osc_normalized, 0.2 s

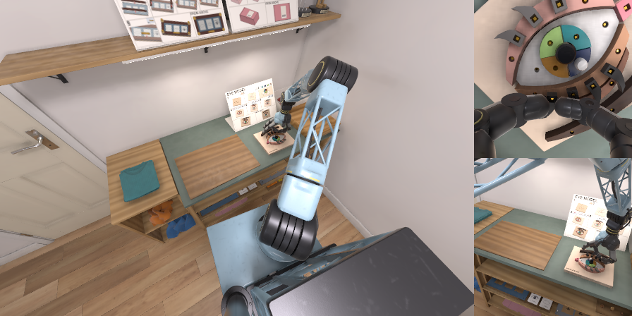R 709 -433 53, -2 2 -100, 53 85 1, 5, tips 0 -16 158, 30 111 167, 0 12 160, -30 110 168. Camera 9 176 903, 55 -21 -81, -36 -93 0

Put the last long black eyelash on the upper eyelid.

[0.000, 0.000, 0.000, 0.000, 0.000, 0.000, 1.00, 0.000, -0.013, 0.009, 0.000, 0.018, -0.012, 0.000, 0.015, 0.010, 0.000, 0.016, -0.011]
